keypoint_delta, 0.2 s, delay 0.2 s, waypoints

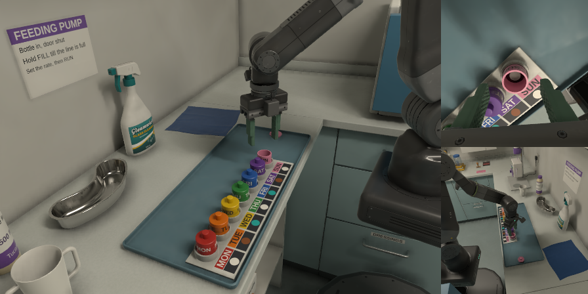R 93 402 759, 0 100 0, 91 0 41, 60. Camera 1371, -2 49 87, 100 5 0

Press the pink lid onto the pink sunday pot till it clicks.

R510507531534500508468499492
